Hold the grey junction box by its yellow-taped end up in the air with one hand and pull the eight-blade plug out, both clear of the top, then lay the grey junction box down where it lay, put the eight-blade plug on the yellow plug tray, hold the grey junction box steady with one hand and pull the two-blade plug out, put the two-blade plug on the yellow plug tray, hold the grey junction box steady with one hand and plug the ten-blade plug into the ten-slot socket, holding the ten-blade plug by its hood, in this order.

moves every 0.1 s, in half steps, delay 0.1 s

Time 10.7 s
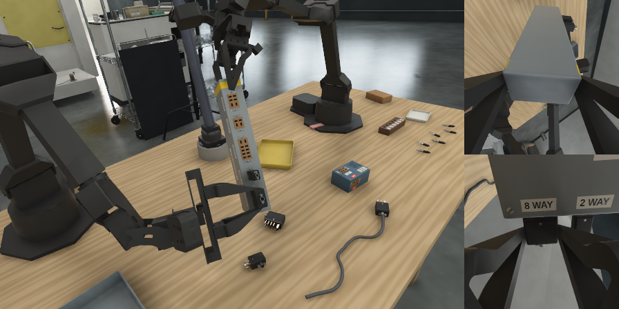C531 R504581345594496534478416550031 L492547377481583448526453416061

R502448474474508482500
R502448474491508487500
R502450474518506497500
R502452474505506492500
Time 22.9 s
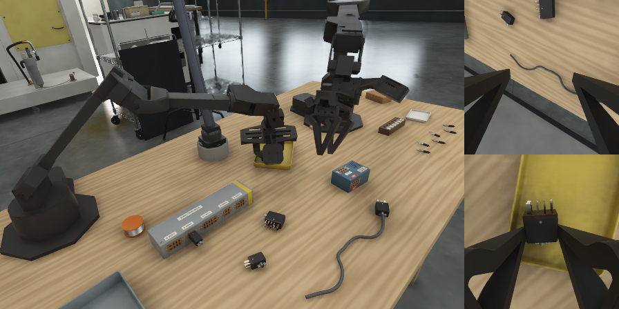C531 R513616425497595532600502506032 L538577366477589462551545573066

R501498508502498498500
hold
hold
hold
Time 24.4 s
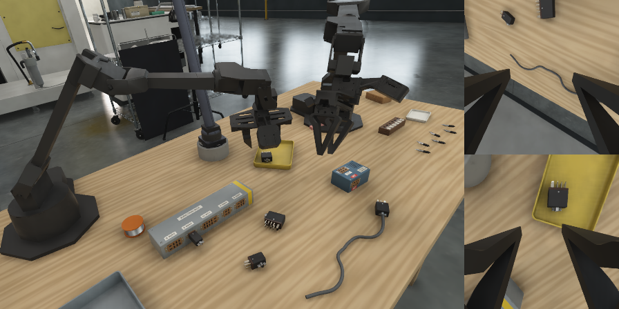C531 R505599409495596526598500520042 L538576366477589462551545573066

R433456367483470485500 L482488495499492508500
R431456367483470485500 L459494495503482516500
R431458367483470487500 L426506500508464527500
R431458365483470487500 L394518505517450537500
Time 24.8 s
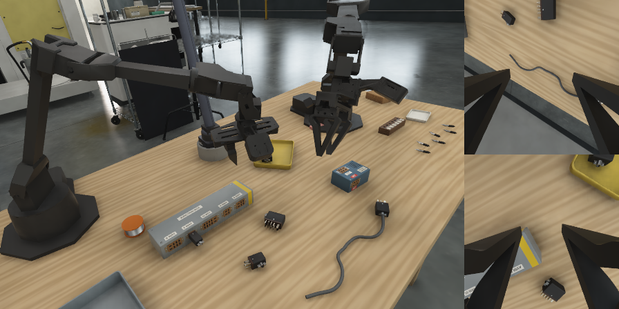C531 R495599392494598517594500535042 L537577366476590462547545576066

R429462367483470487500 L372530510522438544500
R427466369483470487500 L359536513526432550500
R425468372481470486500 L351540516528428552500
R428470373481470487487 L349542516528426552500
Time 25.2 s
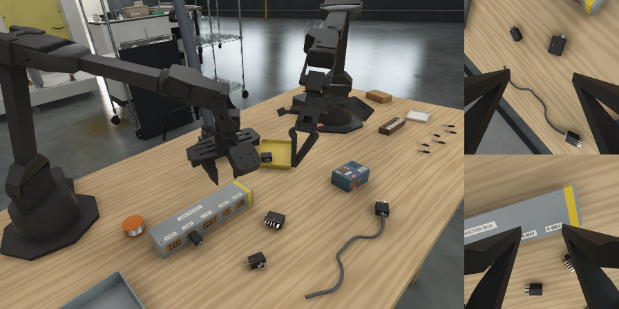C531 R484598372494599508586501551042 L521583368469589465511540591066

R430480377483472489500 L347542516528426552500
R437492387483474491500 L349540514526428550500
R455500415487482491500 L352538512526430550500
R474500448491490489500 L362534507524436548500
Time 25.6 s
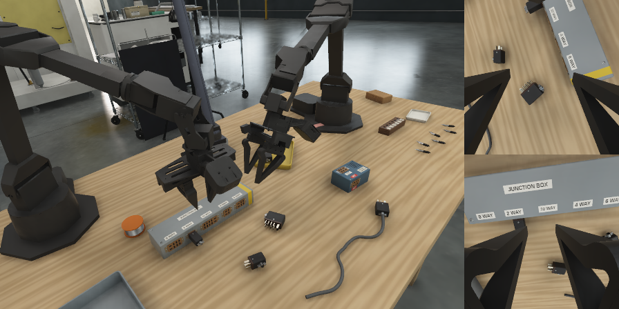C531 R472599351495600498575505566029 L497594371460585465458517589066

R492494475 L390530501517452537500
L421522492508470525500
L453508490
hold
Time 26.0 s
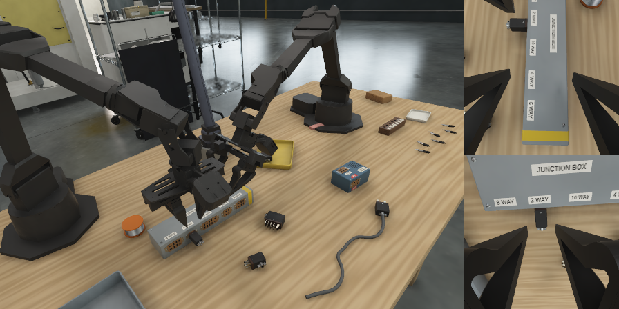C531 R470602347497600496574505567029 L482601372455581464436499577066

hold
hold
R504496498498498496500 L493482491496500502500
R502516500498500498500 L495486490498502502500
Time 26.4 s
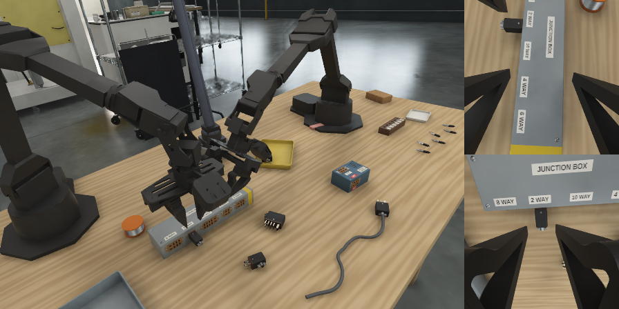C531 R470602347497600496574505567029 L480603371454581463434497575066

R502530502500500500500 L493492489
R500540504 L491496485
R500540504 L486502481
R500538504500498500500 L480508478
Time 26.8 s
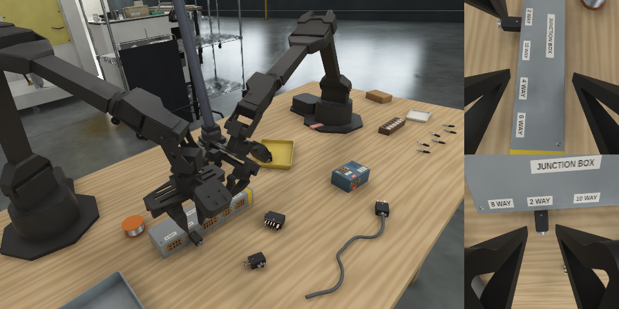C531 R470606347496600496574506567029 L480605371454581464435497576066

R502534504 L474514476
R502528504 L470518472494504504500
R502518504 L474512476496510504500
L482502481496514502500
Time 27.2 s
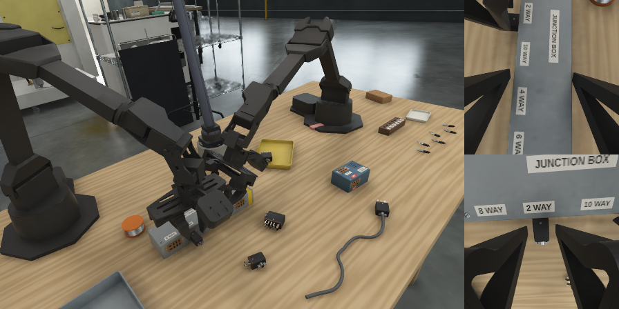C531 R470612347496600496573506568029 L477611368454581465436497577066

L491490487496512502500
R502500500
R502500500500500498470 L497480488496502504460
L495480490496500504460
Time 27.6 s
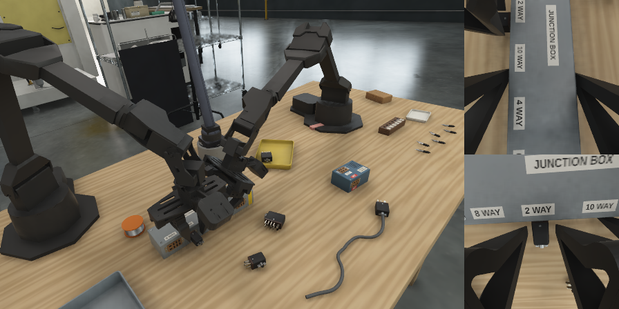C531 R470612348496600496573506568029 L476612368452582467440497580066

L495478490496500504460
L495478490496500504490
L495478490496500504490
L495478490496500502490
hold
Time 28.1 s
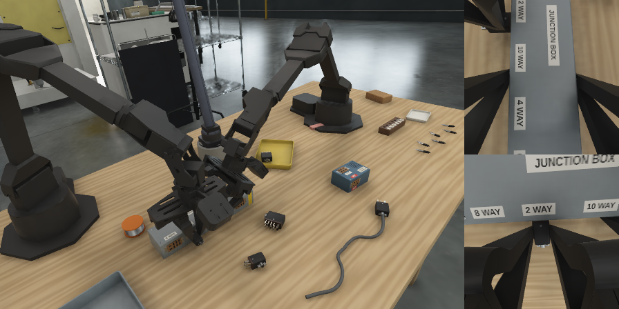C531 R469613347496600496573506568016 L476612367452582468440497580063

hold
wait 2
R508492495498506496500 L492478497496502502500
R515486487497508492500 L488478503496504502500
R520482480495494490500 L485476509498506502500
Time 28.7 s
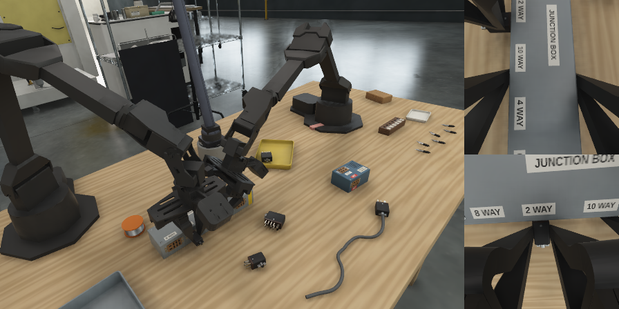C531 R469613347496600496574506567016 L476612367452582468440497580063

R528476476495480490500 L481476516498508500500
R528476474495500488500 L481476518
R524476474495528488500 L477476518
R522478474495512490500
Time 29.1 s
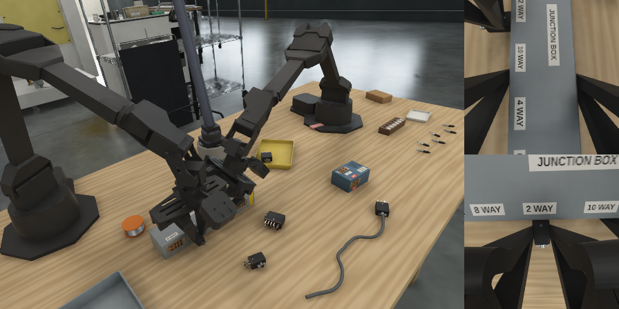C531 R471612347497600495571505570016 L477612367453582468440497580063

R522478478495480490500
R522478478495492490500
R520478478495520490500
R517480483495512492500
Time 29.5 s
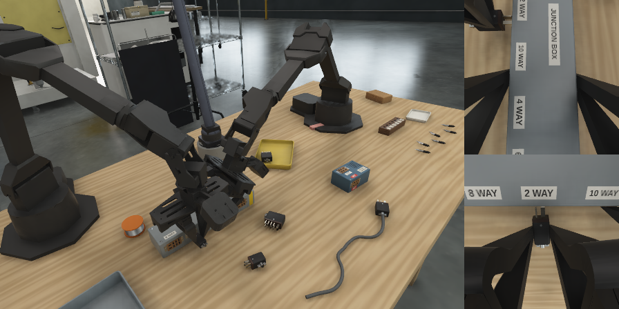C531 R472612345499600494574505567016 L476612368453582469441497581062

R513484491498482494500 L485474507
R511486493498484496500 L488470501494504504500
R511486493500508494500 L494464495494502504500
R511486491500518494500 L497458488493500507500
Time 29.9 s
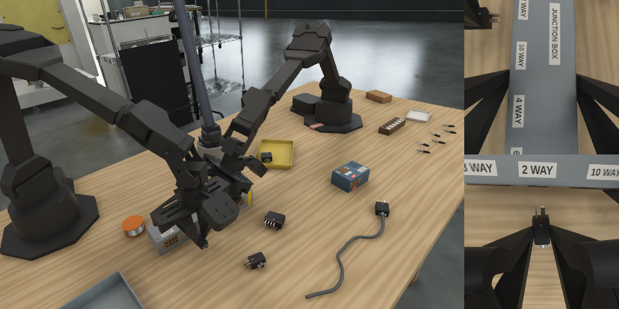C531 R472611344499600494571505570016 L475612369453582469442497581062

R511486491500508494500 L501454482491496507500
R511488493498496496500 L503452482
hold
hold
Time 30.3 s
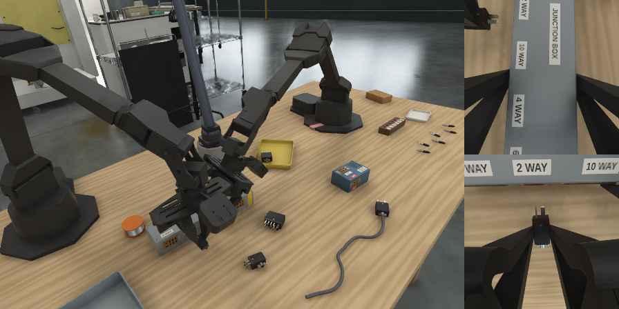C531 R473611343500600494574504567016 L476612368453582468441497581062

hold
L499452488493498507510
hold
L499450490
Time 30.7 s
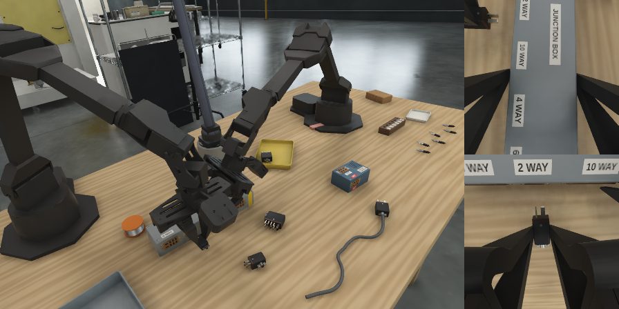C531 R473611343500600493574504567016 L476612368453582468441497581066

L506432496
L514412503491498507500
L529386516491498507500
R508486499 L542366523490502505500
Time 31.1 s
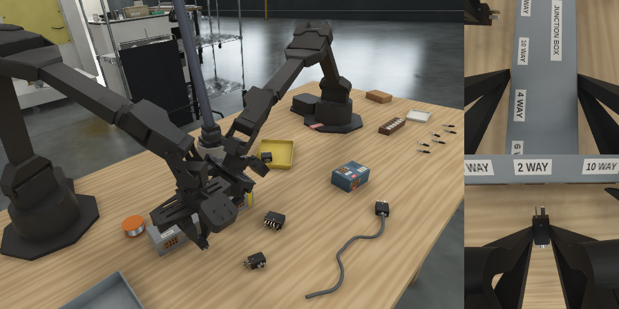C531 R473611343500600493574504567016 L477611369453582468441497580066

R510462499500500494500 L565364515488512501500
R512434501499498490500 L589372503481526493500
R519400514499490488500 L609382485477540488500
R531378534499476484500 L624388472473548484500
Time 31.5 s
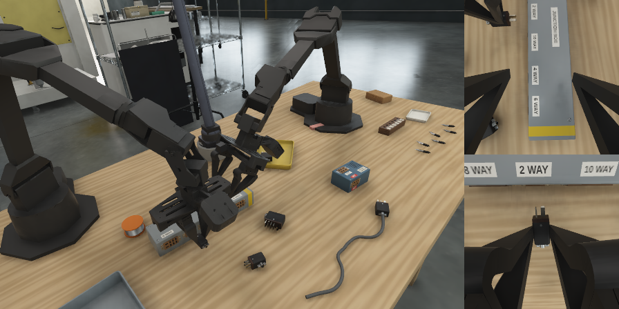C531 R473608344499600494573504568016 L489598371453583470451504587066

R553400566499456482500 L629386463470552482500
R574442598501436482500 L633384457466552483500
R590470619500422480500 L633384457466554483500
R597482633502414480500 L633384455464554483500
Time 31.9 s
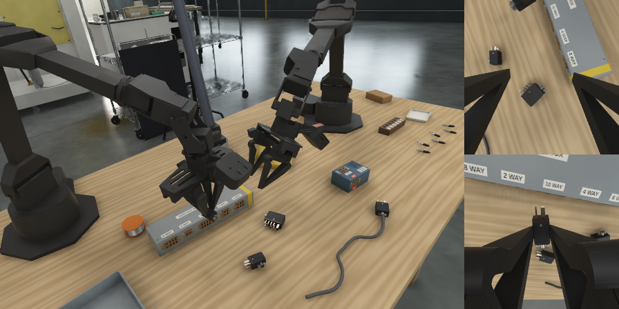C531 R479598353506600495556501583016 L506591367455586474477517596066

R597492637502412480500 L635384457464554481500
R597492639502412480500 L635390459466554479500
R597492639502414480500 L631406461470552478500
R597492637503414482500 L623426462476550480500
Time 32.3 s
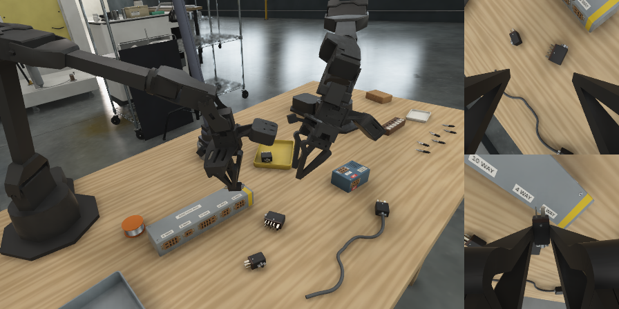C531 R493598373515599502512497599016 L526583361458588477510530595066

R594492639505414482500 L602440470481540484500
R590492641505412484500 L576454476485530487500
R584492642505412484500 L545472484
R582492642505412484500 L523476490
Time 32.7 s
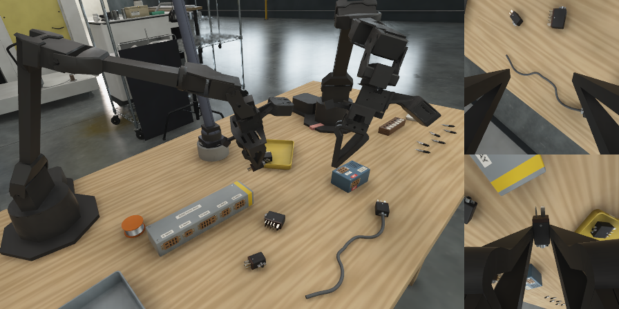C531 R508599396520597513459496591016 L542576357462590478534536587066

R582492640505414482500 L509480493494504498500
R581494638505416482500
R576512626505422482500
R567530611505432486500
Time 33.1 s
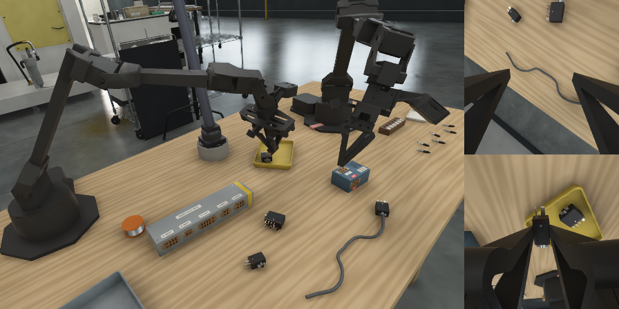C531 R520600416519595524422500563016 L543576357462590478536536586066

R548532578503454490500
R530520548504472494500
hold
hold
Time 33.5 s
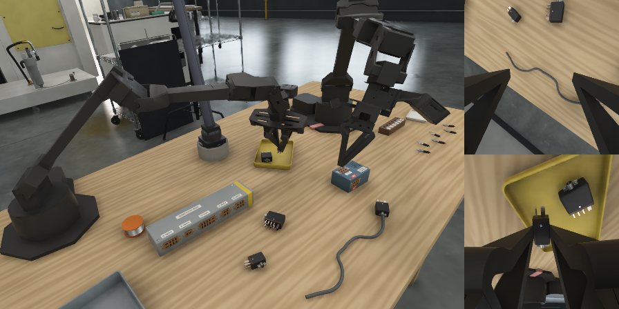C531 R525607425516595528411502546016 L543575357462590478536536586066

hold
hold
R502496502502500496508
R502512498
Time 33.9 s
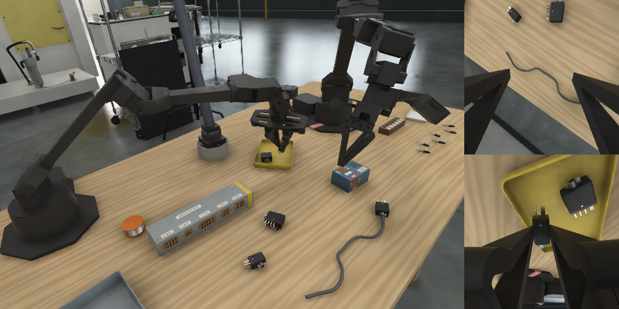C531 R525607426516595528411502545016 L543575357462590478536536586066

R506526496
R510524497504502494508
R510526499502500496500
R504526506502500498500
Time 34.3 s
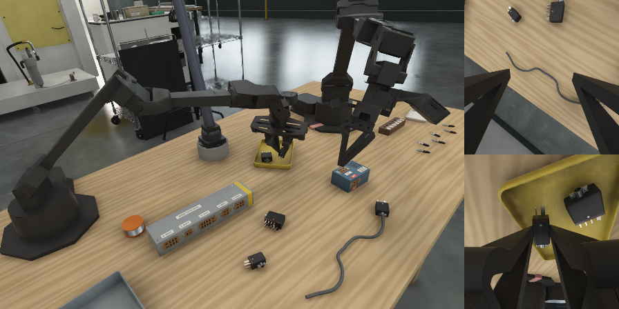C531 R526613425517594529411502545016 L543575357462590478536536586066

R500518506
R500506506502500498511
hold
hold
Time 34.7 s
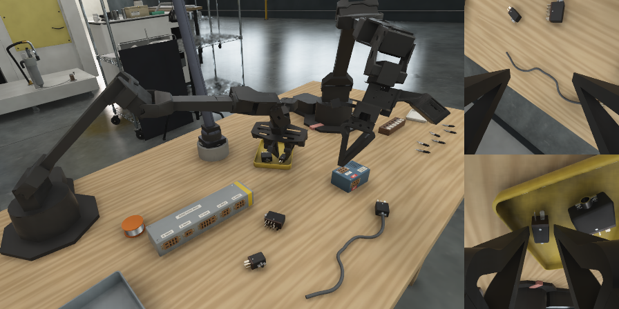C531 R525616425517594529411502545027 L543575357462590478536536586066

hold
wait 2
R504442500501500492500
R505398494503500488500
R503352484503502486500
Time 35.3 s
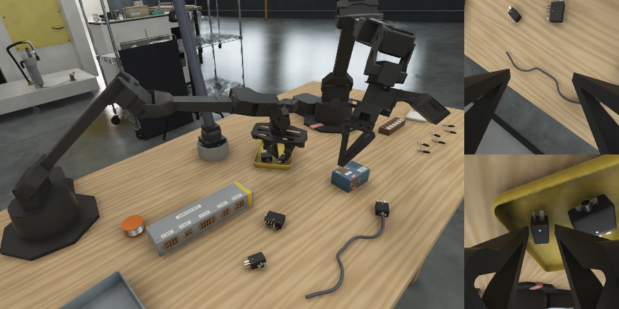C531 R525617425516595528411501545027 L543575357462590478536536586066

R498314470501502486531
R491328433495502490500
R481368393486500497500
R475408362480498502500
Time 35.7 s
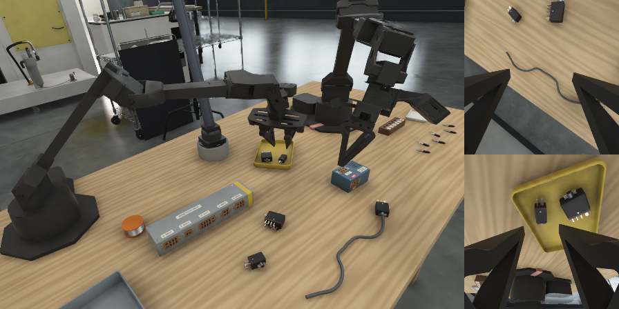C531 R523601418516595525411503545045 L543575357462590478536536586066

R469436344476498506500
R469446338476498506500
R469444336476500506500
R469442336476500504500
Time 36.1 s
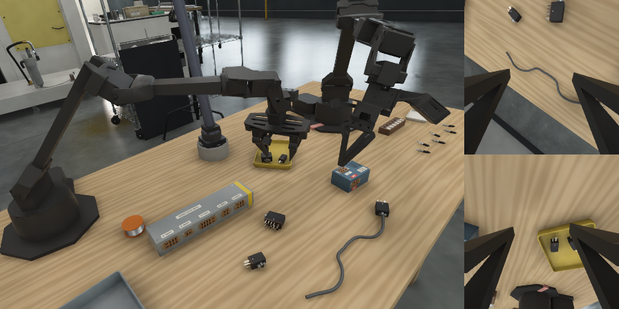C531 R518600394507599513410501543058 L543575357462590478536536586066

R469442338474500504500
R469450344474500504500
R470464356476500504500
R479498393484500503500
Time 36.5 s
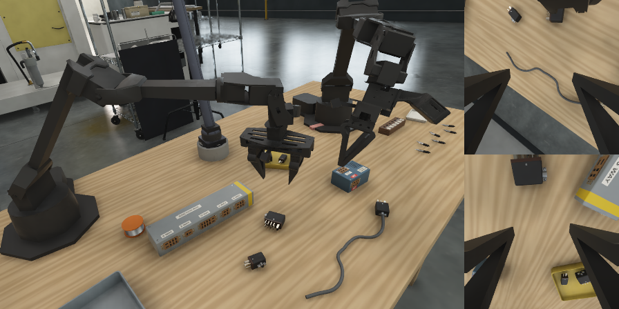C531 R514600373501600501409500542058 L543575357462590478536536586066

R491526437490498503500
R500524472
hold
hold
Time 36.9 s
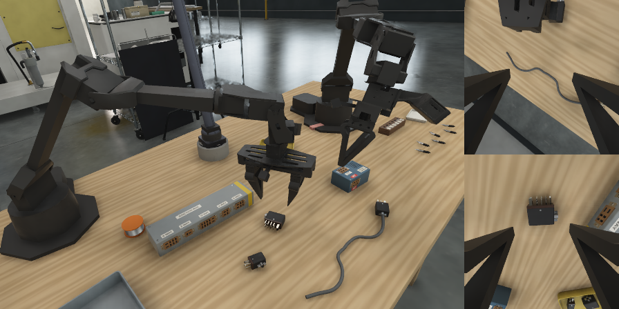C531 R512605363498600495409500542058 L543575357462590478536536586066

R502498498500500498500
R504496498
R504506500
R504516500502502498500
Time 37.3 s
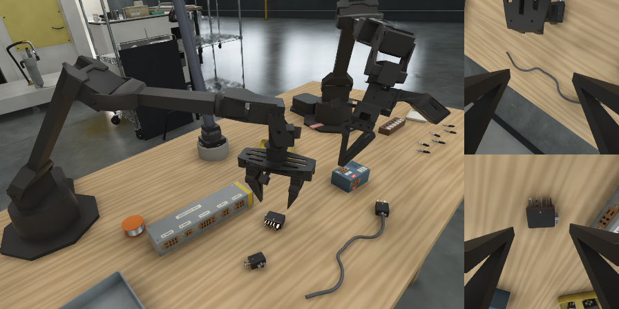C531 R512606363498600495409500542058 L543575357462590478536536586066

R504530502
R504540502
R504538500
R504532500
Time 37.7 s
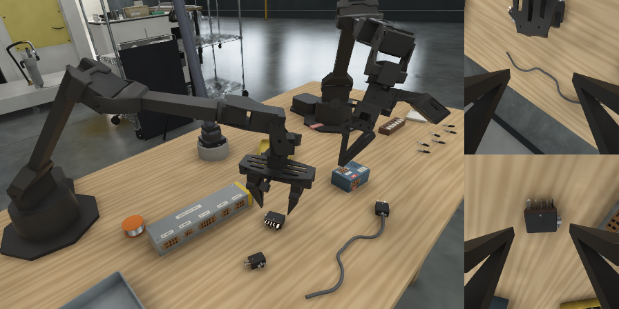C531 R512612363498600496409500542058 L543575357462590478536536586066

R504518500
hold
hold
hold
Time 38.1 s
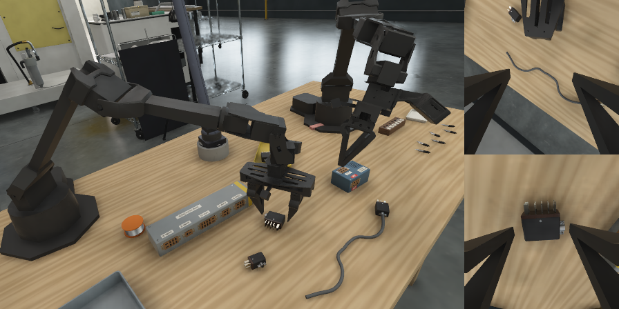C531 R512615363497600496409499542058 L543575357462590478536536586066

R502494498502500498460
R502494498502500498460
R502494498500500498460
R504492500500500496460
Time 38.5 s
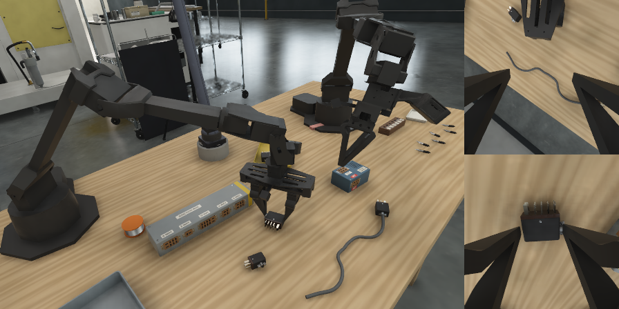C531 R512615363497600496409499542038 L543575357462590478536536586066

R504492500500500496490
R504492500500500496490
R504492500500500496490
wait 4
R510450497499500492500
R514410499499502488500 L500482498494500502470
R512372505503506484500 L495468506488504505500
R513344513506514477500 L486456519479508510500
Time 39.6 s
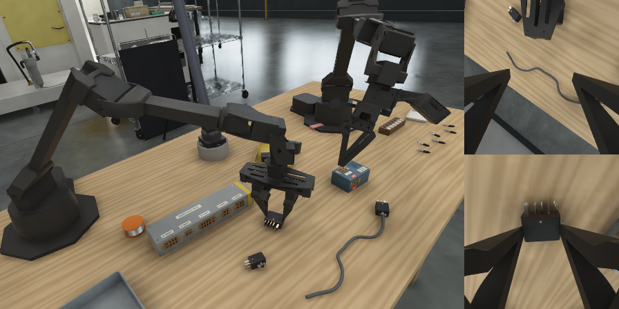C531 R512613363497600496409498542038 L543575357462590478536536586060

R510344525516526469500 L477450536467516515500
R503364536523538462500 L468440549455524520500
R500384544529546460500 L459446560448530524500
R498398546531550457500 L453458568446534526500
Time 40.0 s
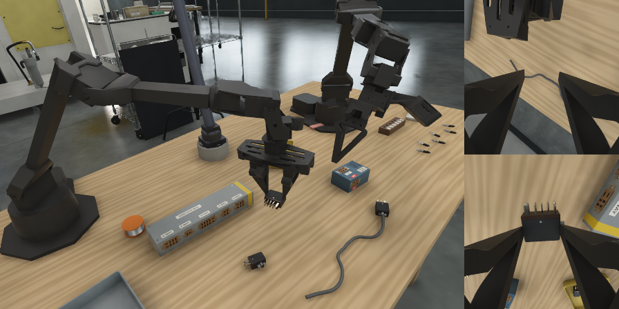C531 R513600366504600502415503552038 L541576360456586473540546579036

R498402548531550457500 L452464572446534526500
R500404548531550457500 L454464574446532526500
R498404548529548458500 L454464574446532528500
R498408546527546460500 L452466572448532528500
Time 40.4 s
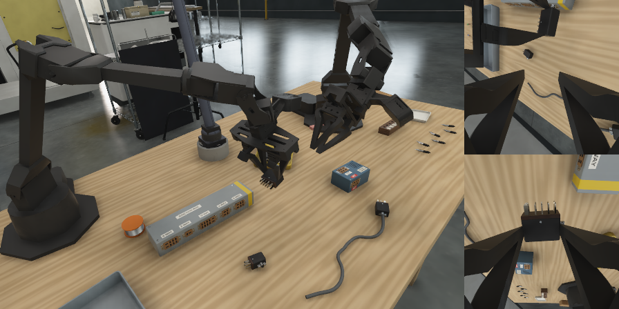C531 R512591374525596515436505577038 L533576371438569463547571553036

R497416538523536464500 L447478560452530528500
R498426530518528470500 L442492549458528527500
L446506530
L455514514
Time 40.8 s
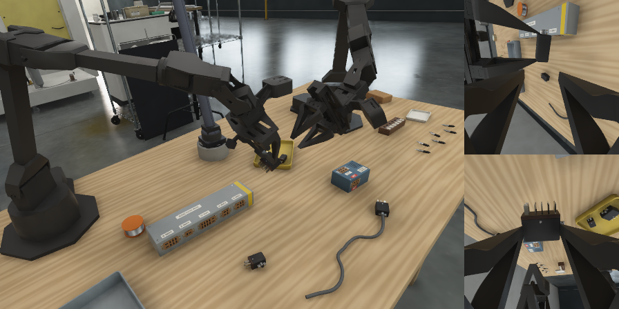C531 R511586379541589519453503588038 L525576380423551462544586525036

L470518504
R500454504 L482516501500500502500
L492506501
hold
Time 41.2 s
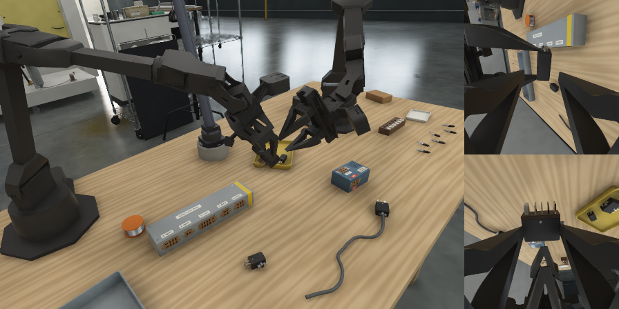C531 R511585379542589519455503589038 L520579381421547461542588521036

L496498498
L489498491498498502500
L479498484496498502500
L470502478
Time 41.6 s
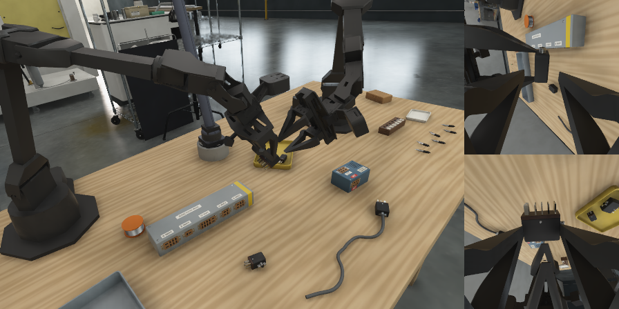C531 R511585379542589519455503589038 L520580381421547462542588522036

L464502475
L464504477
L466502481
L475498484
